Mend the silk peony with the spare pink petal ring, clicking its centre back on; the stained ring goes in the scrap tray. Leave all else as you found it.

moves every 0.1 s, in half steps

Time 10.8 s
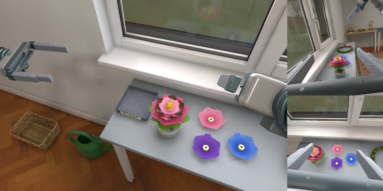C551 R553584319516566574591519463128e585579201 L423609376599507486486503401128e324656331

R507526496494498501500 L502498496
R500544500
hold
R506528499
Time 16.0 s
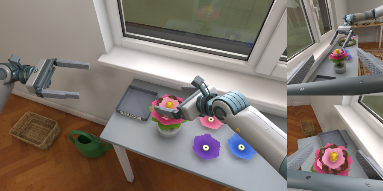C551 R514651367451562561578500563128e593614249 L439628373599513492492501400128e330664326

L588600480499488517500
L590598479499486517500
L589598482499486517500
L591598481499484517500e525540464
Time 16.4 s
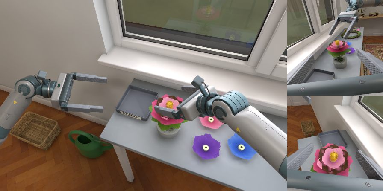C551 R514651367451562561578500563128e593614249 L456647369597524501501500400128e337670323

L588600480499484517500
L590598479499486517500
L588598480499486517500
L589598482499486517500
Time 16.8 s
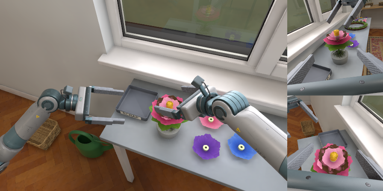C551 R514651367451562561578500563128e593614249 L471663366594533509509500400128e348677319

L587600481497488515500
L587598481498488513500
L580594483500490512500
L572586485501492509500
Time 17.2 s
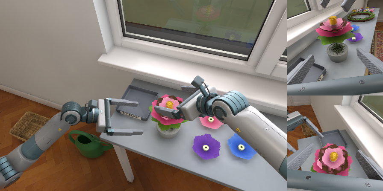C551 R514651367451562561578500563128e593615249 L486680363590540514516500401128e361683313

L554568489500494507500
L535550493
L519528496
hold
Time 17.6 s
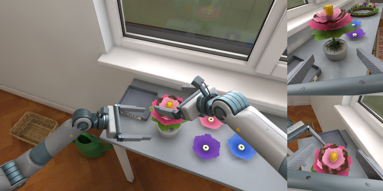C551 R514651367450562561578500563128e593615249 L492688362589542516518500402128e368686309

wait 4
L503502498
hold
hold
R501514497499498503460 L512508500
R497524502499498503460 L524514502
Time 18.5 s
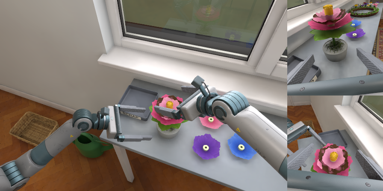C551 R514651367450562561578500563119e593615249 L492688362589542516518500402128e369686309

R494540506501498502460 L546524508
R498548504501498502460 L567532511501500502500
R499548498501498502460 L583538514
R502540496499498503488 L588542515
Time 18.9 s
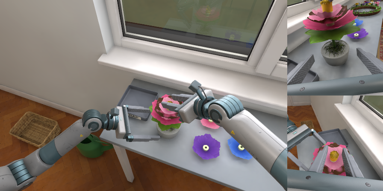C551 R513658369450561561577500563042e592621250 L502693364589543516517500402128e377685310

R503526494 L584542516
L578540514500498500500
L562532510
L545522506
